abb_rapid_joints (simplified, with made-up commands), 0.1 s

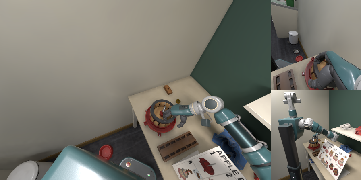R joints 35 47 -49 106 91 -76 -38, 389 -83 189, -29 3 -96, 9 100 0, 61, tips 15 9 124, 24 84 125, 6 84 126, -10 41 66, -21 39 59. Torso joints 850. Base. Camera 121 24 763, 56 23 -80, 39 -92 0
MoveAbsJ [34.9,47.1,-49.3,106.3,91.5,-75.6,-37.5], v10, fine, tool0;
g_MoveTo 60.5;
Set_thumb [14.5,8.8,124.2];
Set_index [23.7,84.2,125.4];
Set_middle [6.3,84.5,125.7];
Set_ring [-9.7,40.6,65.8];
Set_little [-21.4,38.9,59.2];
Set_torso [849.6];
Set_base [0.0,0.0,0.0];

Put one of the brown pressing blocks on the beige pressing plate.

MoveAbsJ [30.3,50.5,-48.1,102.3,97.7,-76.9,-48.0], v300, fine, tool0;
Set_thumb [14.6,8.9,124.2];
Set_index [23.6,84.4,125.4];
Set_middle [6.3,84.7,125.7];
Set_ring [-9.7,40.6,65.9];
Set_little [-21.2,39.0,59.3];
Set_base [-0.1,0.0,0.0];
